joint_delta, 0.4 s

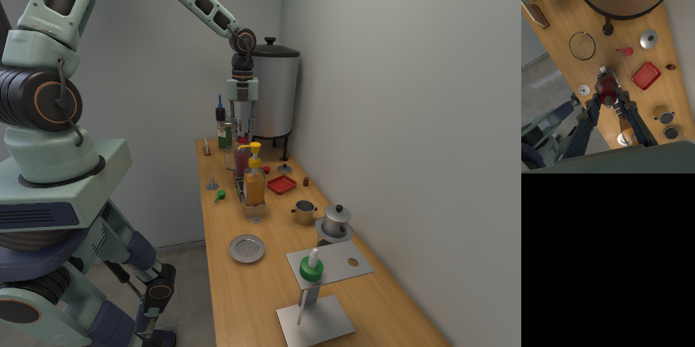R joints -68 35 -44 104 30 53 104, 429 274 201, 0 1 -100, 100 -6 0, 34. Torso joints 409. Base. Camera 380 -491 510, 13 85 -52, 99 -13 4

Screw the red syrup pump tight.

R500501500499500501503515 B500500500
